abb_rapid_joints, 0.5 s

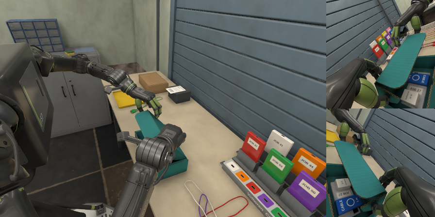R joints 17 43 -21 126 54 -56 5, 444 -123 155, 24 32 -92, 71 59 39, 41, tips 14 19 124, 24 75 126, 6 74 125, -10 40 66, -22 40 60. L joints 56 54 -72 123 45 -34 33, 451 60 156, 21 -35 -91, -65 65 -40, 40, tips 15 -19 124, 24 -75 125, 7 -74 125, -10 -40 66, -22 -39 60. Torso joints 459. Base. Camera 235 -510 592, 36 76 -55, 91 -42 2
T_ROB_R: MoveAbsJ [16.6,43.1,-21.2,126.4,53.7,-55.8,4.5], vmax, fine, tool0;
T_ROB_R: g_MoveTo 40.8;
T_ROB_R: Set_thumb [14.4,18.8,124.3];
T_ROB_R: Set_index [23.6,74.7,126.0];
T_ROB_R: Set_middle [6.4,74.5,125.0];
T_ROB_R: Set_ring [-10.1,40.1,66.0];
T_ROB_R: Set_little [-21.7,39.5,59.5];
T_ROB_L: MoveAbsJ [56.1,54.0,-71.8,122.5,45.5,-34.0,32.6], vmax, fine, tool0;
T_ROB_L: g_MoveTo 40.4;
T_ROB_L: Set_thumb [14.6,-19.4,124.4];
T_ROB_L: Set_index [23.8,-75.1,125.3];
T_ROB_L: Set_middle [6.5,-74.3,125.3];
T_ROB_L: Set_ring [-10.2,-39.8,65.9];
T_ROB_L: Set_little [-21.6,-38.7,59.6];
Set_torso [458.6];
Set_base [0.0,0.0,0.0];

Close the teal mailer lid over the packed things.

T_ROB_R: MoveAbsJ [4.9,45.8,-19.6,129.3,49.8,-47.2,1.9], vmax, fine, tool0;
T_ROB_R: g_MoveTo 38.3;
T_ROB_R: Set_thumb [17.0,20.9,124.2];
T_ROB_R: Set_index [23.6,73.7,125.0];
T_ROB_R: Set_middle [6.3,73.7,125.0];
T_ROB_R: Set_ring [-10.2,40.6,65.5];
T_ROB_R: Set_little [-21.5,39.5,59.6];
T_ROB_L: MoveAbsJ [46.1,56.9,-70.4,125.9,33.4,-30.6,36.2], vmax, fine, tool0;
T_ROB_L: g_MoveTo 37.9;
T_ROB_L: Set_thumb [15.7,-20.6,124.3];
T_ROB_L: Set_index [23.4,-73.5,125.3];
T_ROB_L: Set_middle [6.8,-73.6,125.2];
T_ROB_L: Set_ring [-10.6,-40.1,66.4];
T_ROB_L: Set_little [-21.1,-39.2,59.5];
Set_base [-0.2,0.2,0.0];
